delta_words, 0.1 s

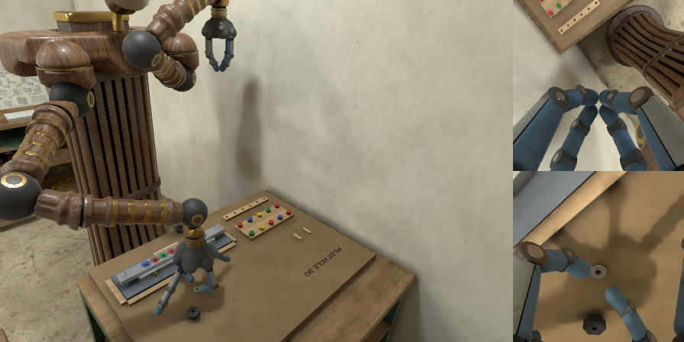R -153 822 766, 0 100 0, 78 0 -62, 34, tips 0 -27 163, 142 0 161, 0 27 163, -147 0 157. L -137 245 1351, 0 100 0, -57 0 -82, 10, tips 0 14 179, 14 0 178, 0 -15 179, -14 0 178. Base. Camera 867, 2 46 89, 100 -4 0

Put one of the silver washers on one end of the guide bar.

R down 12 tipaway 0 open 1t500500499i504500496m500501500r500500500 L right 0 close 1i500500500m500500500r500500500 B500500500
